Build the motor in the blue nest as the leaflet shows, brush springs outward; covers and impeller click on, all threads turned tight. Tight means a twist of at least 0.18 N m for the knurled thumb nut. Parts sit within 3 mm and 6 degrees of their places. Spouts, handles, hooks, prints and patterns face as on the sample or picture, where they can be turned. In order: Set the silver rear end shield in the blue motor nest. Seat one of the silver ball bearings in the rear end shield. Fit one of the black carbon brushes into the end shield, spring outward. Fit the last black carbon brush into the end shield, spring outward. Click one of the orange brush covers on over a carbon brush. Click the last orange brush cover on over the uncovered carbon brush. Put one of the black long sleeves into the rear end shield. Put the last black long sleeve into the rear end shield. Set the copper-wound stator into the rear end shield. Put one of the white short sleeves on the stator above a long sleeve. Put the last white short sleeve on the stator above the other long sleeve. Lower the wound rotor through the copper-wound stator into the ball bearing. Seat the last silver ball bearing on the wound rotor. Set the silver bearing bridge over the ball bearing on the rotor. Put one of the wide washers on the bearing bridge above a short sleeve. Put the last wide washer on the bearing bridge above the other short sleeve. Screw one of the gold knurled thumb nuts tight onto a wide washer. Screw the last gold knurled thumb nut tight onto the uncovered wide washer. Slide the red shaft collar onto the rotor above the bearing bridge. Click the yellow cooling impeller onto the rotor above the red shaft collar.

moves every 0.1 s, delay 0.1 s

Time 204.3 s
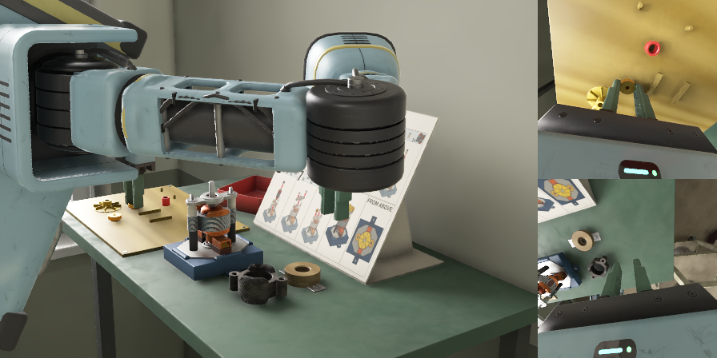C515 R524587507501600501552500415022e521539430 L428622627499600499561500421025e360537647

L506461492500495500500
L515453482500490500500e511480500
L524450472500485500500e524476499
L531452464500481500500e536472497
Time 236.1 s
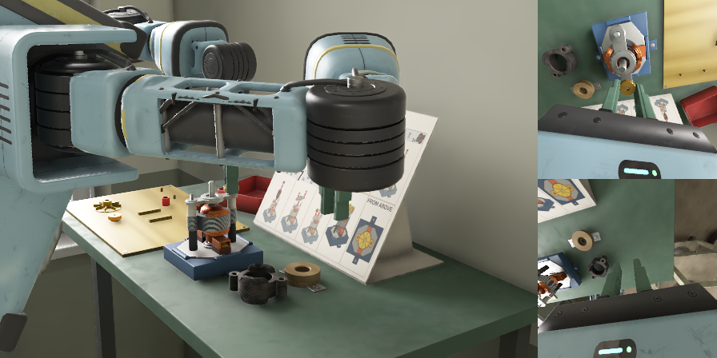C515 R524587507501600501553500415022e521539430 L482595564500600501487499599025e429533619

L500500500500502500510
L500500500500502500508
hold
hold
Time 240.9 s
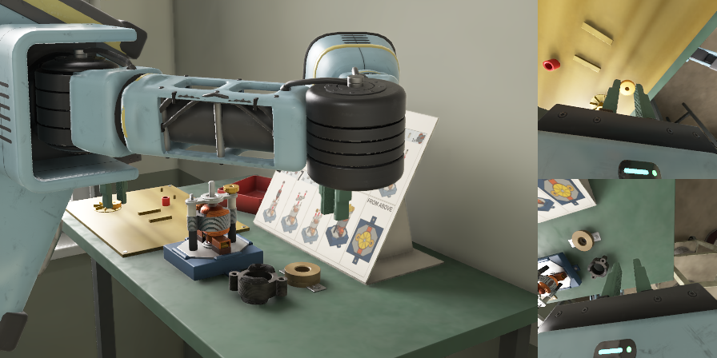C515 R524587507501600501553500415022e521539430 L422611606500600499439499421025e359539647

L525447470500464500500e541475500
L529454465499458500500e549475497
L530463464499456500500e552476493
L530474464499455500500e553481489
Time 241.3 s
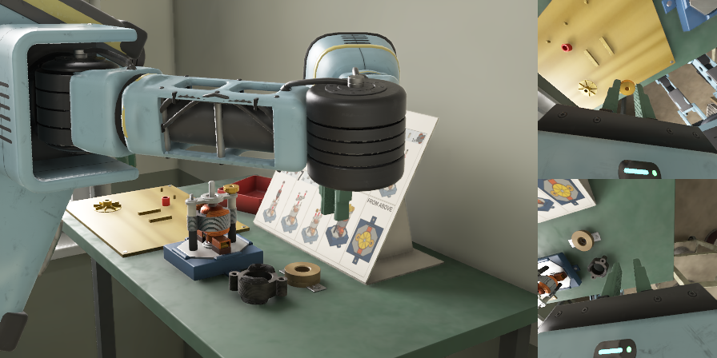C515 R524587507501600501552500415022e521539430 L432593594500600500484500401025e373531647

L530485463499454499500e553486484
L531494462499453499500e552488481
L532498462499452500500
L533500461499451500500
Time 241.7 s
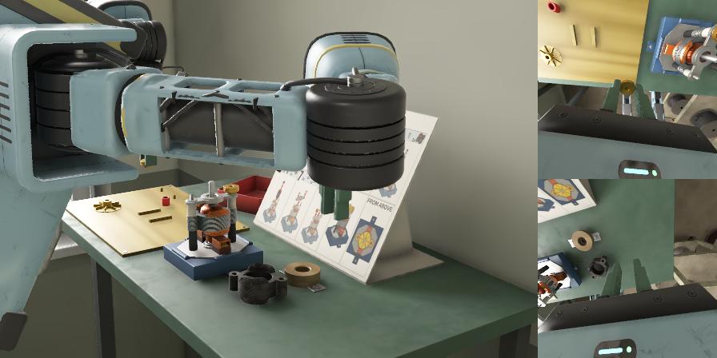C515 R524587507501600501553500415022e521539430 L447587576500600501557501418025e402523638

L533500459500449500500
L533500460500450500500e546492465
L531500463500453499500e538492467
L525503470500461499500e529496472
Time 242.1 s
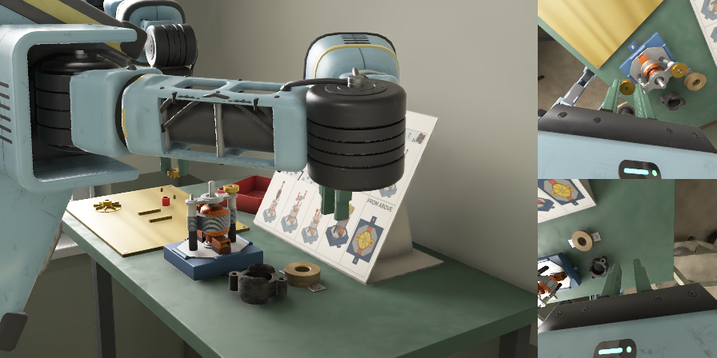C515 R524587507501600501552500415022e521539430 L461588559499600502597501477025e421520624

L517508480499474500500e519500481
L509510489499486500500e511506490
L504505496500494499500e504504497
Le500502501
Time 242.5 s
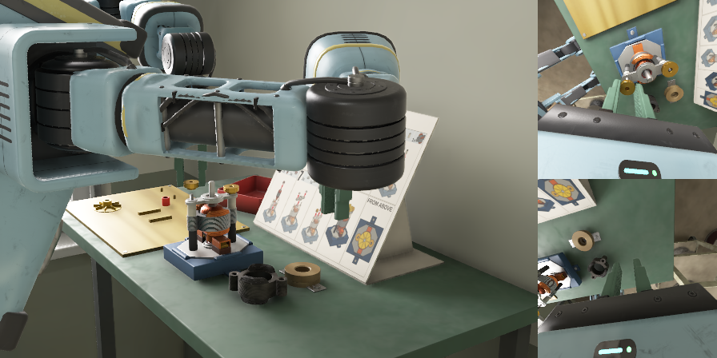C515 R524587507501600501553500415022e521539430 L466591553499600501600501503025e427522618

hold
hold
L499502501
L499504502
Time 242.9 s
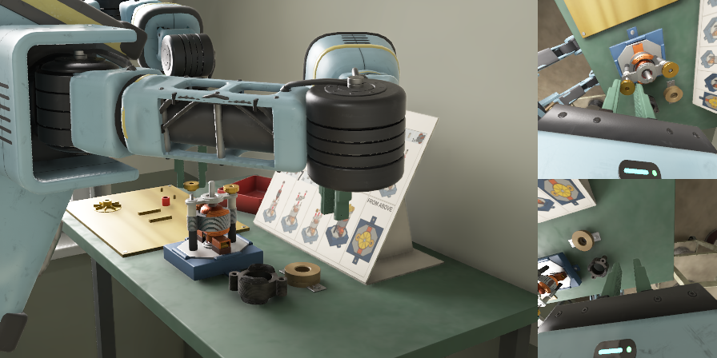C515 R524587507501600501553500415022e521539430 L466591554500600501600500503025e427521618

L500506501
L500508501
L500508500
L500506500
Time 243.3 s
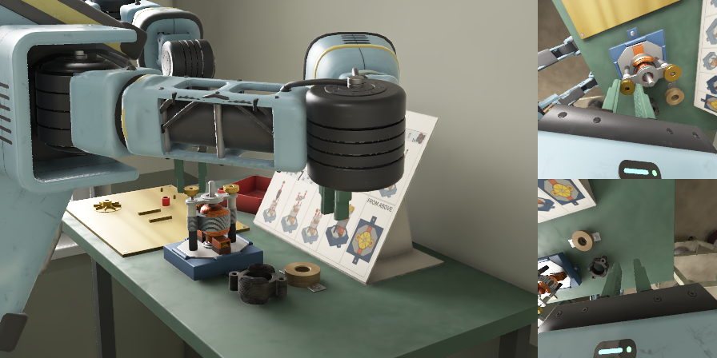C515 R524587507501600501553500415022e521539430 L466593554499600502600501503025e427523618

hold
hold
L500501499500511500500
L500501499500525500500
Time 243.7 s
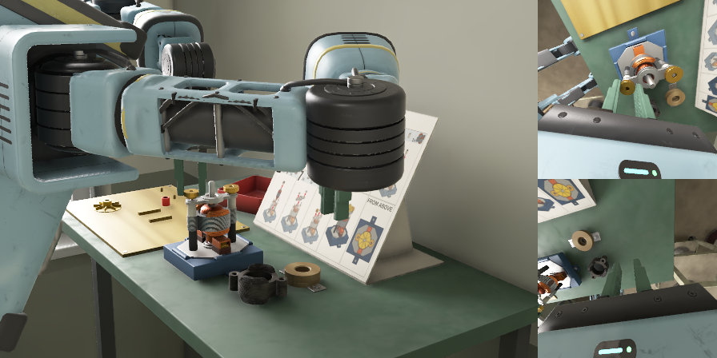C515 R524587507501600501552500415022e521539430 L466594554499600502600501497025e427524619

L500501500500539500500e500504501
L500501500500550500500
L500501500500555500500e500505501
L500501500500557500500
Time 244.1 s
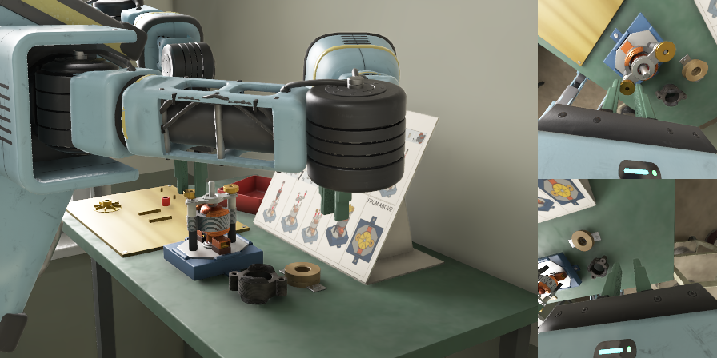C515 R524587507501600501552500415022e521539430 L466594554500600501576501436025e427526619

L500501500500557500500e500505501
L500501500500557500500
L500501500500556500500e499504502
L500501500500556500500
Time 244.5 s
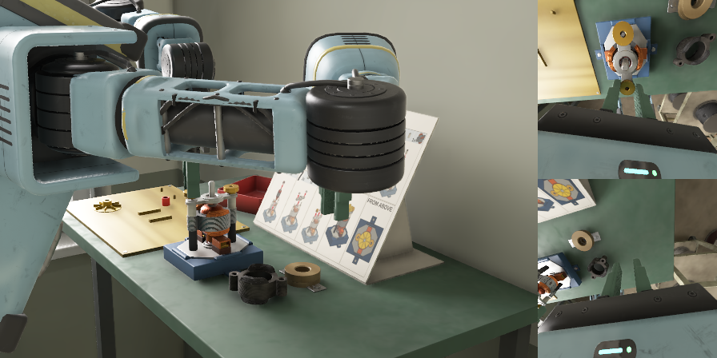C515 R524587507501600501552500415022e521539430 L466594554500600500504500400025e427528620

L499501500500557500500
L499501500500556500500e499504502
L499501500500556500500
L500501500500556500500
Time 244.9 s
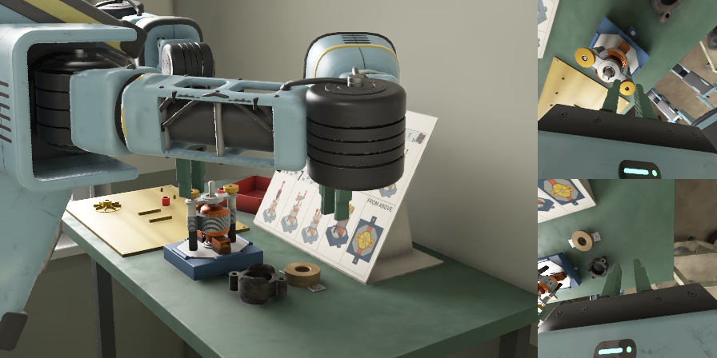C515 R524587507501600501552500415022e521539430 L466594554500600500429500429025e427529620

L500501501500556500500
L500501501500556500500e501502499
L500501501501556500500
L500501501500556500500
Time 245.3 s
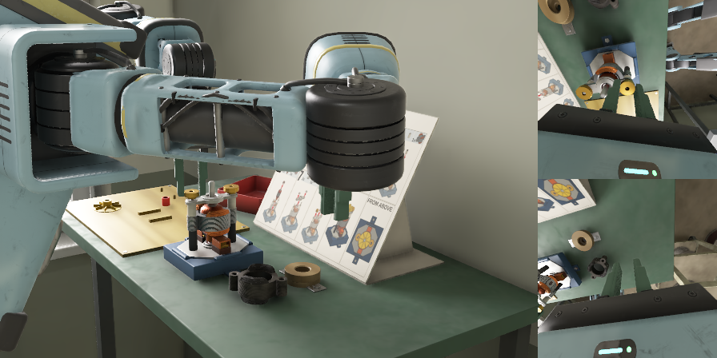C515 R524587507501600501553500415022e521539430 L466594554499600500400499504025e427531620

L500501501500556500500e500502500
L500501501500556500500
L500501501500556500500
L500501501500556500500
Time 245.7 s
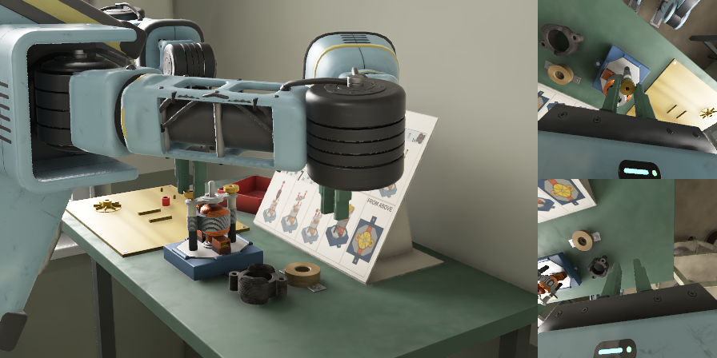C515 R524587507501600501553500415022e521539430 L466594554498600500435499576025e427533620

L500501501500556500500e501502499
L500501501500556500500
L500501501500556500500
L501501501500556500500e500501500
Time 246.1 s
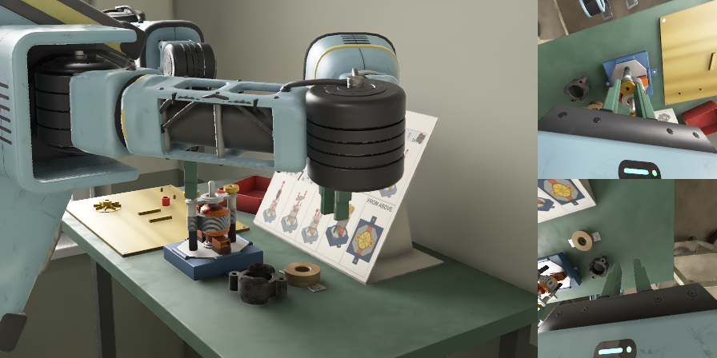C515 R524587507501600501553500415022e521539430 L466594554498600501512500599025e427534620

L501501500500556500500
L501501500500552500500
L500501500500533500500
hold
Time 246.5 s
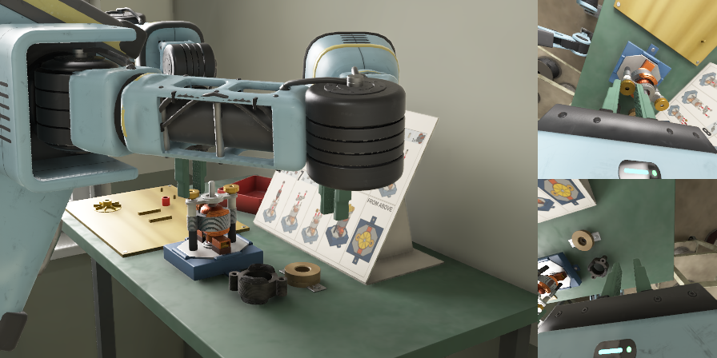C515 R524587507501600501553500415022e521539430 L466594554498600501571500571025e428534620

L500501500500502500500
hold
hold
L500501500500488500510
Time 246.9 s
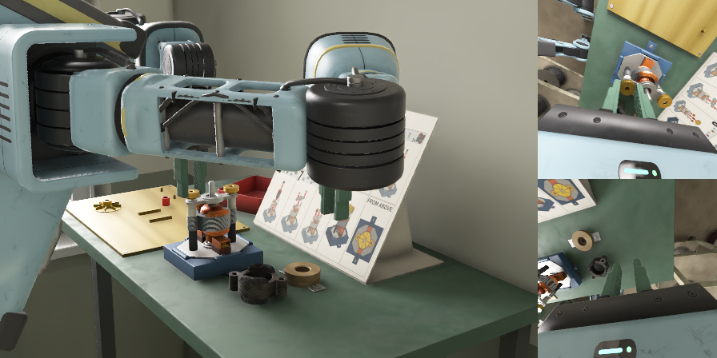C515 R524587507501600501553500415022e521539430 L466594554498600501574500567025e428535620

L500501500500474500508e500497500
L500501500500459500500
L500499500500449500500
L500499500500444500500e499497501
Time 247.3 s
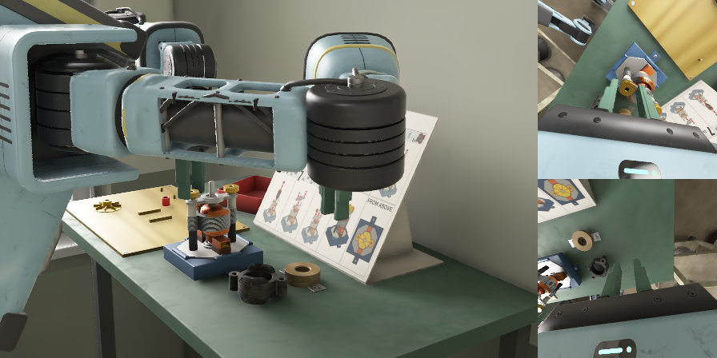C515 R524587507501600501553500415022e521539430 L466595554498600501538500592033e428534620

L500500500500443500500
L501500500500443500500
L500500500500443500500e500495499
L500500500500443500500
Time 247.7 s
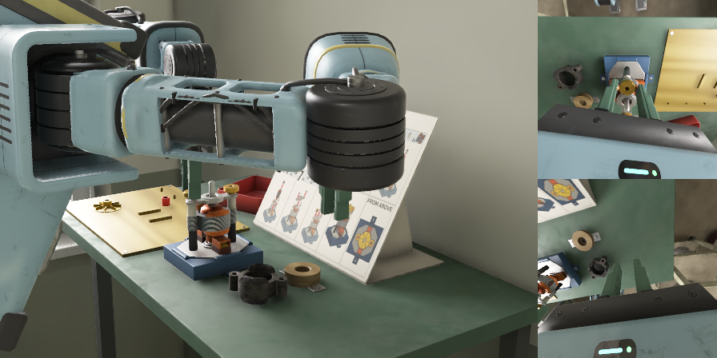C515 R524587507501600501553500415022e521539430 L466595554498600500448499585033e427533620

L500500499500443500500
L500500499500443500500
L500500500500443500500e500494499
L500500500500443500500
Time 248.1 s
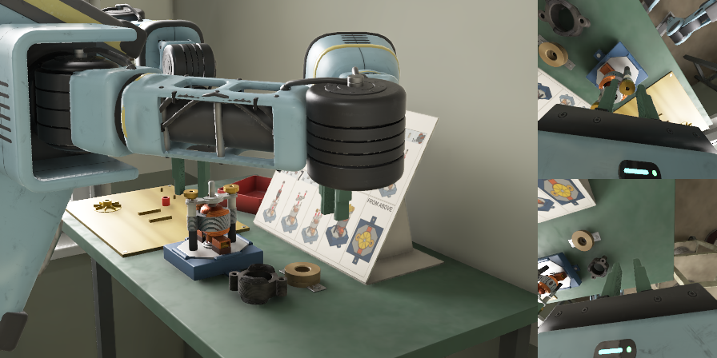C515 R524587507501600501553500415022e521539430 L466595554499600500404499528033e427532620

L500499500500443500500
L500500500500443500500
L500500500500443501500e501495498
L500501500500443501500
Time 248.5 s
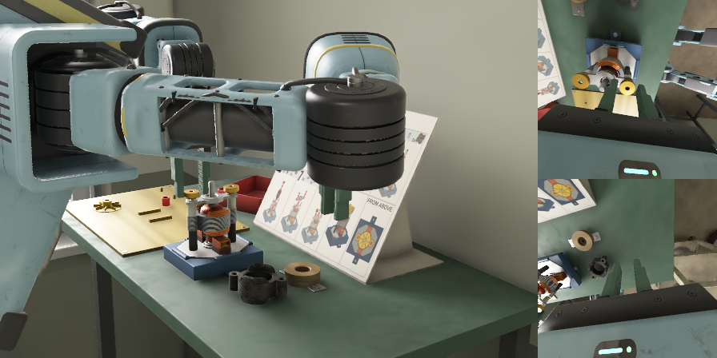C515 R524587507501600501553500415022e521539430 L466594554499600500421499438033e427530620

L500500500500443500500
L500500500500443500500e500494499
L500499500500443500500
L500500500500443500500
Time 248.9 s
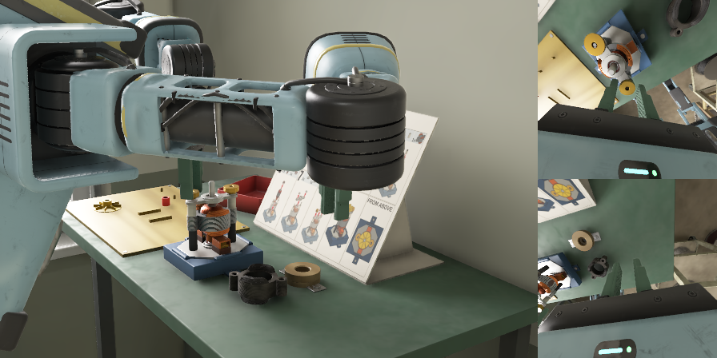C515 R524587507501600501553500415022e521539430 L466594554500600500483500401033e427529620

L500501500500443500500e501496498
L500500500500443500500
L500499500500443500500
L500499500500443500500e500495499
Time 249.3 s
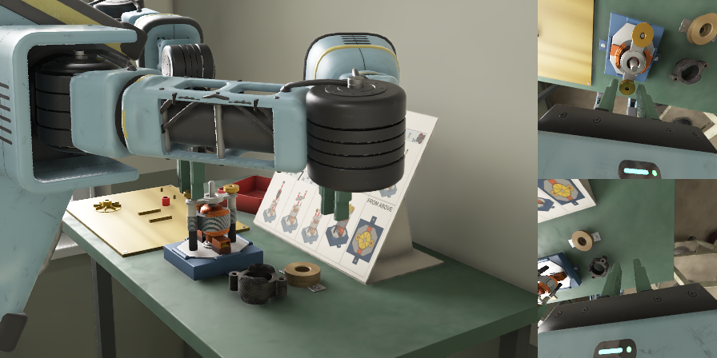C515 R524587507501600501553500415022e521539430 L466595554500600501562501422033e427527619

L500500500500443500500
L500500500500443500500e501493497
L500500500500447500500
L500500500500466500500
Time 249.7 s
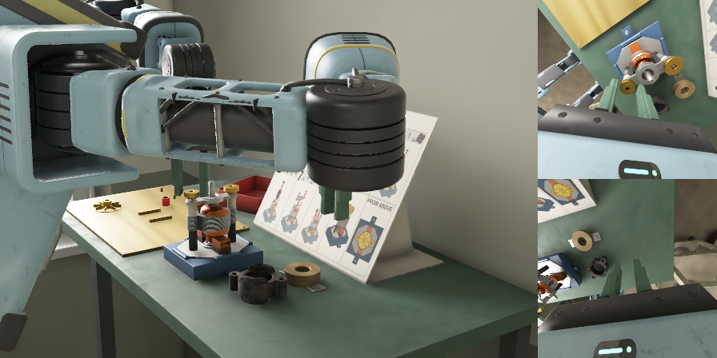C515 R524587507501600501553500415022e521539430 L466594554499600501600501503033e428524618

hold
hold
hold
L500500500500512500482
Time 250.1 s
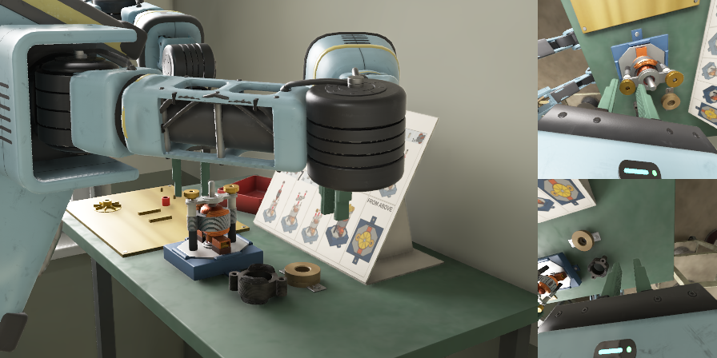C515 R524587507501600501552500415022e521539430 L466594554499600501599501514033e428524618

L500500500500525500500
L500500500500540500500e499502502
L500500500500551500500
L500500500500556500500
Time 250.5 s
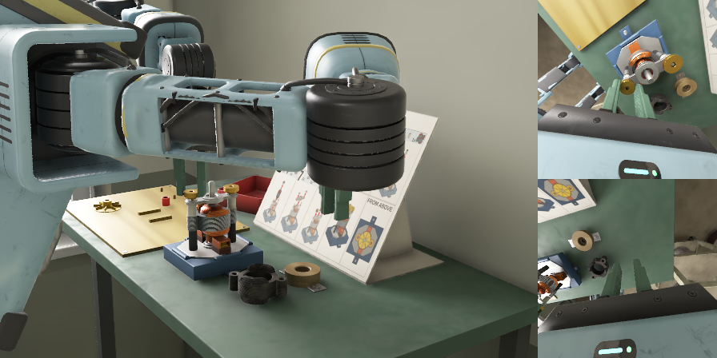C515 R524587507501600501552500415022e521539430 L466594554499600501592501460025e428525619

L500500500500557500500e500505501
L500500500500557500500
L500500500500557500500
L501500500500557500500e500504501
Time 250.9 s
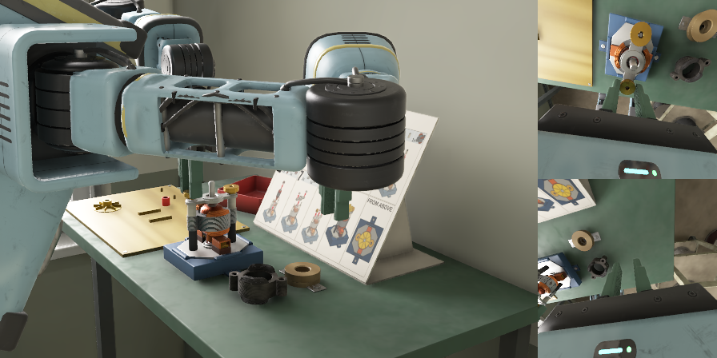C515 R524587507501600501553500415022e521539430 L466594554500600501532501405025e427528620

L501500500500557500500
L501500500500557500500
L500500500500557500500e499504502
L500500500500557500500
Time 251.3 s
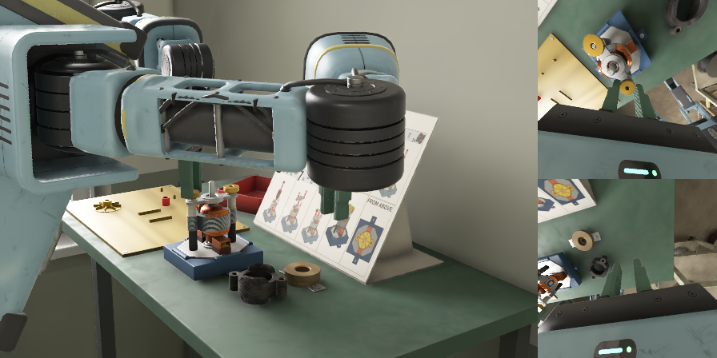C515 R524587507501600501553500415022e521539430 L466595554500600500451500413025e427530620

L500500500500557500500e500502500
L500500500500557500500
L500500500500557501500
L500500500500557501500e501501499
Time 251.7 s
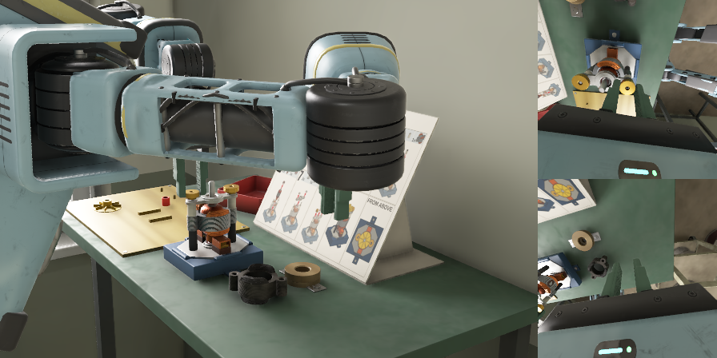C515 R524587507501600501553500415022e521539430 L466595554499600500405499469025e427531620

L500500500500557500500
L500500500500557500500
L500500500500557500500
L500500500500557500500e501502499
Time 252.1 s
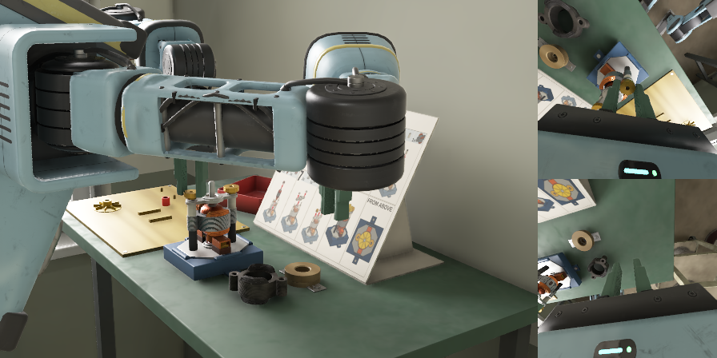C515 R524587507501600501552500415022e521539430 L466595554499600500419499559025e427533621

L500500500500557500500
L499500500500557500500
L499500500501557500500e501501499
L499500500501558500500
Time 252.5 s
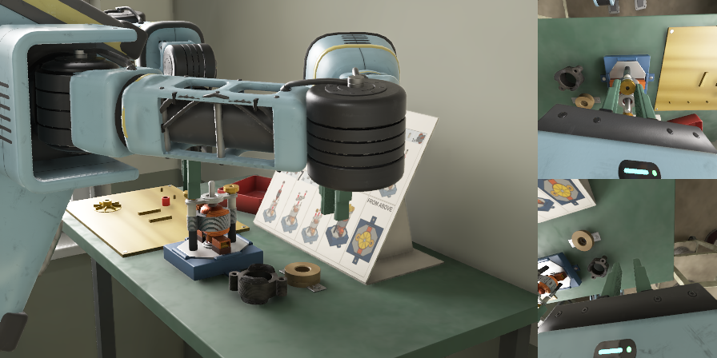C515 R524587507501600501552500415022e521539430 L466595554499600500479500598025e427534620

L499500500500558500500
L500500501500557500500e500500500
L500500501500553500500
L500500501500534500500
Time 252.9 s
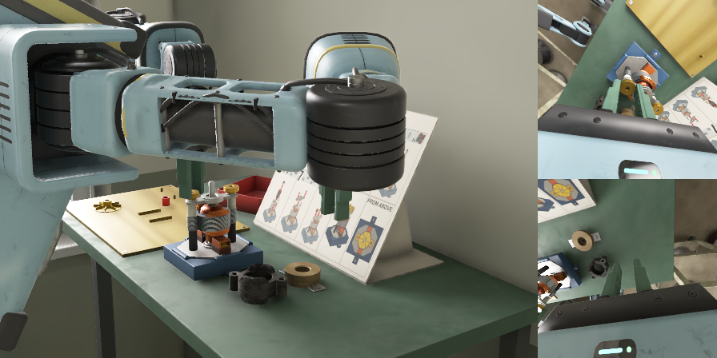C515 R524587507501600501552500415022e521539430 L466595554498600501566500575025e428534620

hold
hold
hold
L500500501500488500510
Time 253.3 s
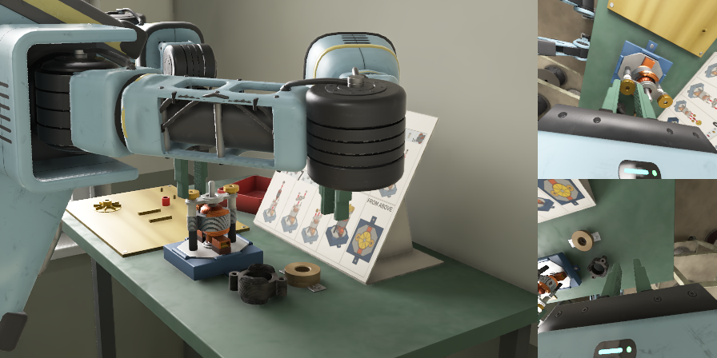C515 R524587507501600501553500415022e521539430 L466595554498600501574501567025e428535620

L500500501500474500508
L500500500500460500500e500497500
L500500499500449500500
L500500499501444500500
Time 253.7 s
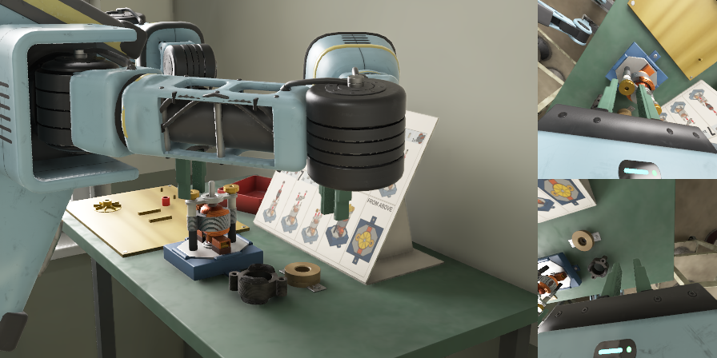C515 R524587507501600501553500415022e521539430 L466595554498600500529500596033e427534620

L499500500500443500500e499497501
L500500500500443500500
L500500501500443500500
L500500500500443500500e500495499
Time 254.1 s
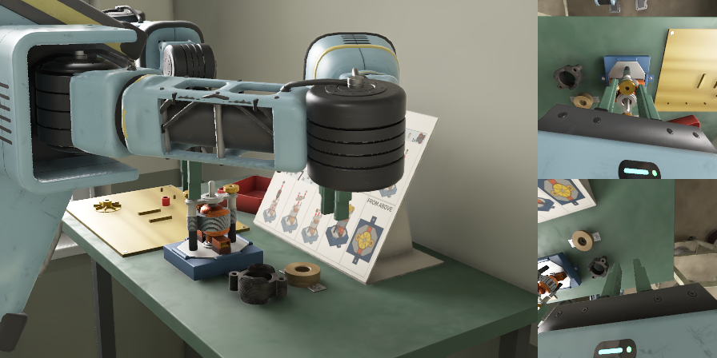C515 R524587507501600501553500415022e521539430 L466595554498600500457499590033e427533620

L500500500500443500500
L500500499500443500500
L500501500500443500500
L500500500500443500500e500494499
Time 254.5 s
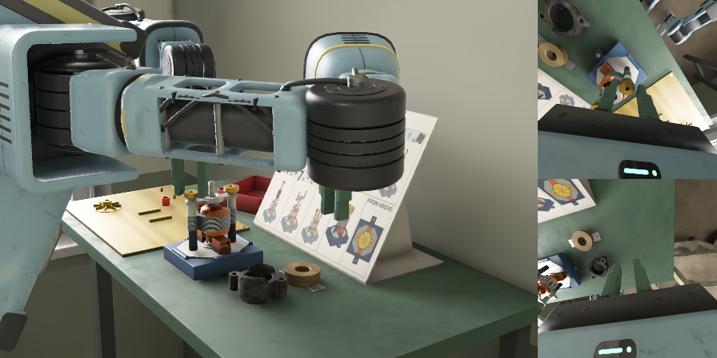C515 R524587507501600501552500415022e521539430 L466595554499600500402499518033e427532620

L500500500500443500500
L500499500500443500500
L500500500500443500500e500498500
L500500500500443500500
